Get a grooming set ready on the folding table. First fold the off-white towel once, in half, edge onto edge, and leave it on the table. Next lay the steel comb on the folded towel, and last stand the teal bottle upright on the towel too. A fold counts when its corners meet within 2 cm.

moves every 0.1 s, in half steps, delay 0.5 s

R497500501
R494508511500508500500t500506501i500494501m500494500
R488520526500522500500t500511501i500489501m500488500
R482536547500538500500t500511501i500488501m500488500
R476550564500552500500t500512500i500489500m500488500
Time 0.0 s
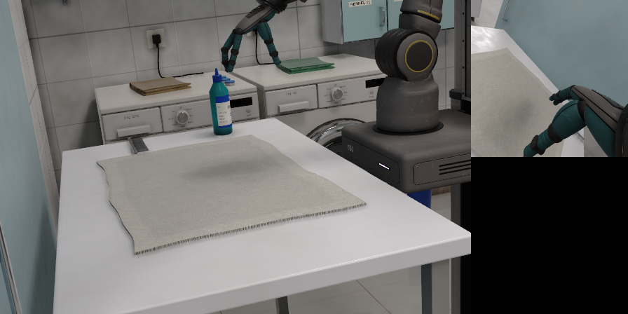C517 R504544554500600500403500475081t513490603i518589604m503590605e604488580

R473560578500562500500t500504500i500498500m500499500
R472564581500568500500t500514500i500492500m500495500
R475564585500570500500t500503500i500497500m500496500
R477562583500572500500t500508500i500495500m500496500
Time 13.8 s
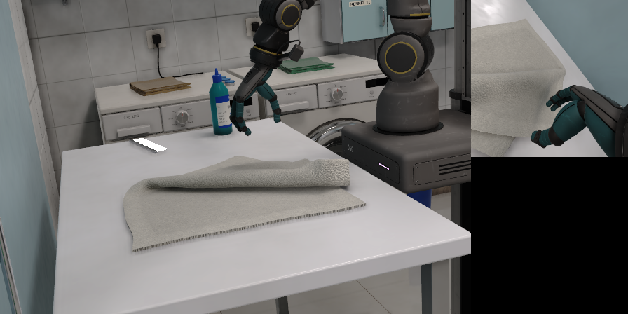C517 R504572542523596513405525481050t513508604i518570605m504571605e583485567

R457550552488472526500
R475534531
R488518515498494510500
hold
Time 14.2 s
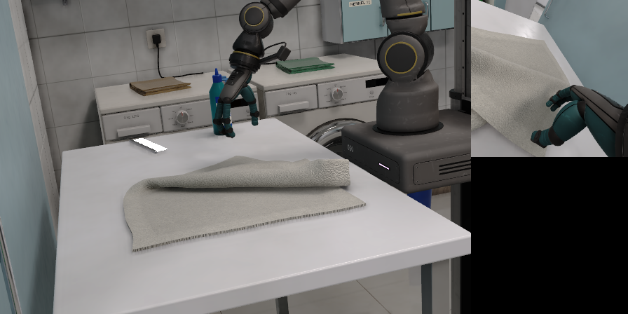C517 R493577554512599505424512436050t513508604i518570605m504571605e571486576

hold
hold
hold
R501518498500498500500
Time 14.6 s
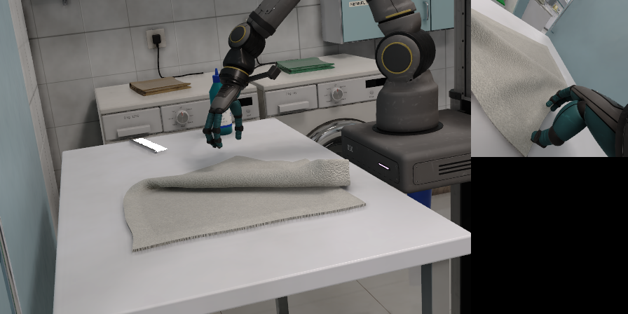C517 R487584561501600500432501427050t513508604i518570605m504571605e564488583

R501534498
R501546498498496499500
R499546497
R498538499
R498528499
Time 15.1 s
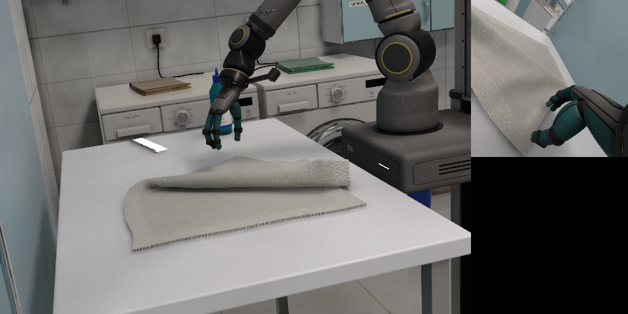C517 R487584561500600501432500426050t513508604i518570605m504571605e564489583

R500516500
hold
hold
hold
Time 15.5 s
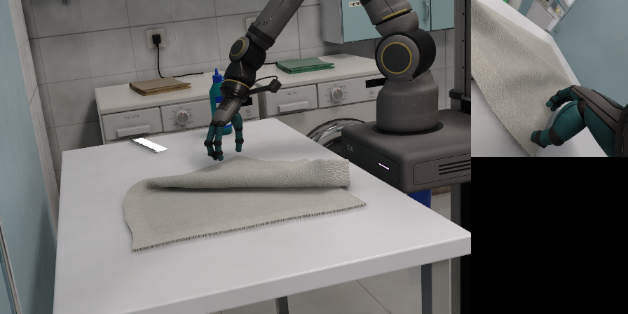C517 R487591561500600500434500425050t513508604i518570605m504571605e560491586

Rt500504500i500496500m500497500
R498502499t500506500i500494500m500495500
R495504496
R493504495t500505500i500495500m500495500
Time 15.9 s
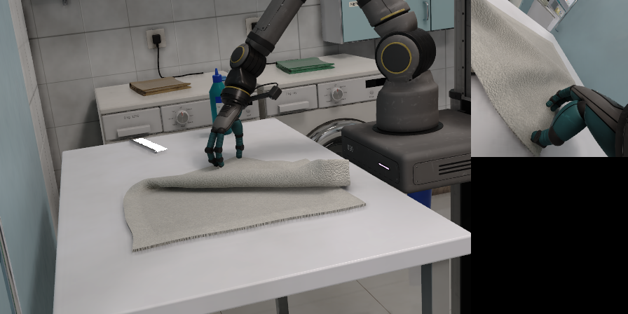C517 R487594561500600500434500425050t513508604i518570605m504571605e557492588

R494504493t500504500i500495500m500495500
R494504493t500504500m500496500
R494504493t500504500i500496500m500496500
R493504495t500504500i500496500m500496500
R494506493t500504500i500496500m500496500
R494506493t500504500i500496500m500496500
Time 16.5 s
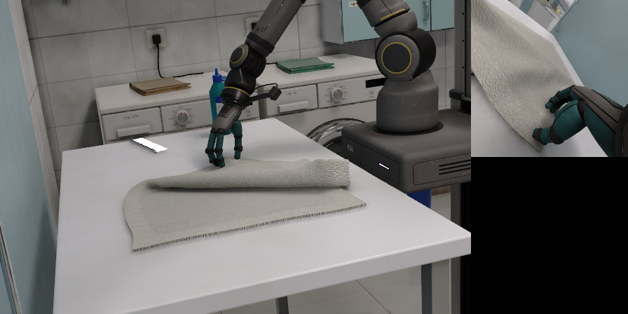C517 R486594560500600500434500425038t513514604i518564605m504565605e557493588

R494506493t500504500i500496500m500496500
R494504493t500505500m500496501
R492504493t500505500i500497501m500496501
R492506493t500505500i500497501m500496501
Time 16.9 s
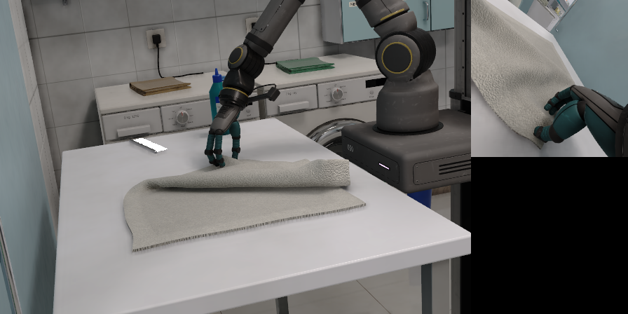C517 R485594559500600500434500425030t513517604i518559605m504560605e556493588

R492506493t500505500i500496500m500495500
R494506493t501505500i500495500m500495500
R494506493t501506500i500496500m500495500
R494504493t501506499i500496500m500496500
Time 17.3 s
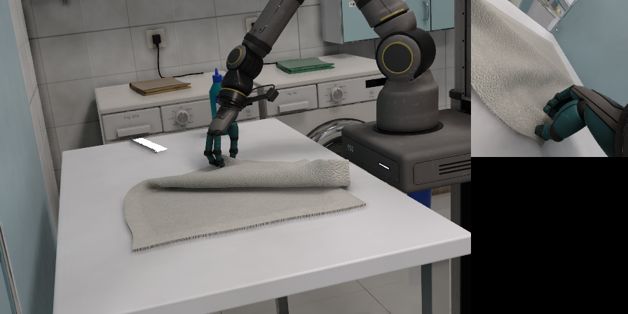C517 R485594558500600500434500425023t512520605i517554605m504555605e555493588

R494506493t500506499i500496500m500495500
Rt500506499i500496500m500495500
Rt500503500i500496500m500495500
Rt500501500i500496500m500495500
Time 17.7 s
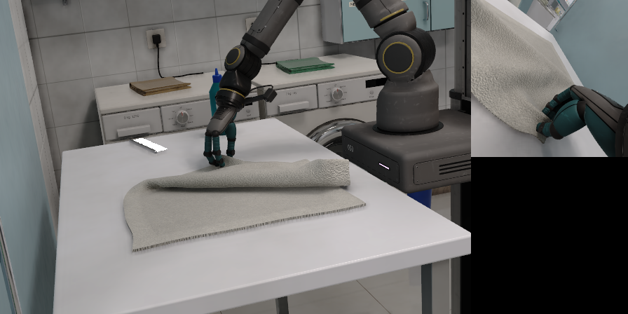C517 R484594557500600500434500425014t512523605i517549605m504550605e555494588

R498506499i500495499m500495500
Rt501509498i500497499m500498499
Rt502522493i499490495m500495496
Rt504533486i498483491m501491494
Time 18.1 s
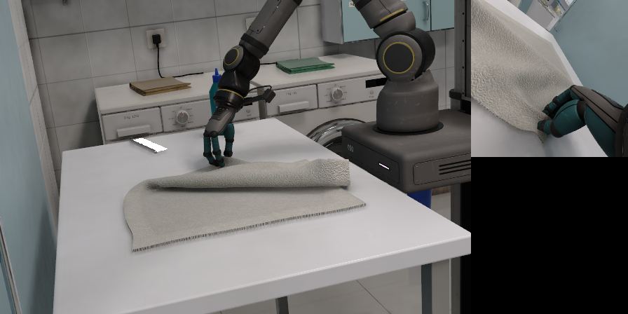C517 R483594556500600500434500425006t512526605i517544605m504545605e554494587

Rt505535483i498481489m501490494
hold
Rt505534484
R498498499
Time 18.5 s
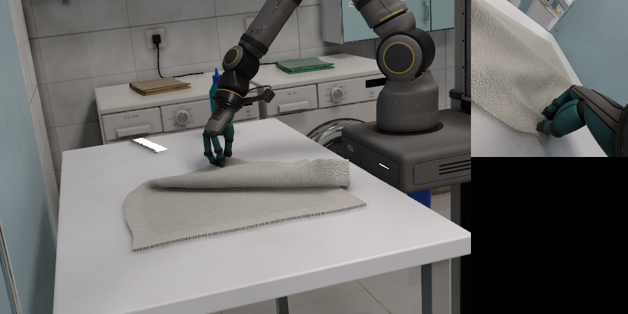C517 R483594556500600500434500425004t512524605i518541605m504541606e554494587

R498492499
R496476494
R491454484
R484428468
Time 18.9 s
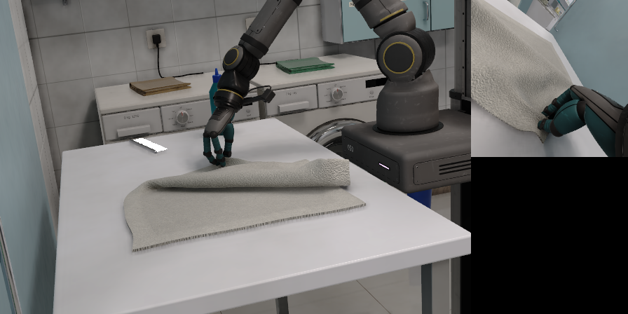C517 R483594556500600500434500425001t512528605i518541605m503541605e554494587

R476410450
R468400437
R462400424
R459406416
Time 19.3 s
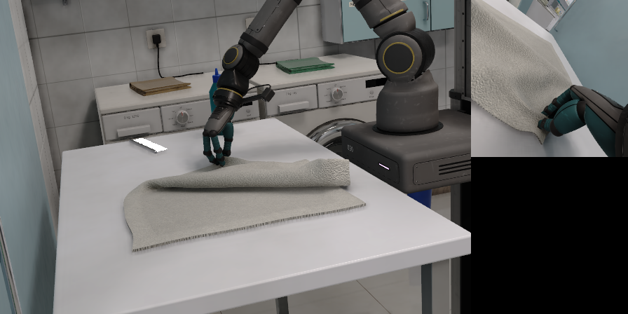C517 R482592556500600500434500425001t512528605i518542605m503541605e556493586

R458414407
R457424398
R459432393
R459446387
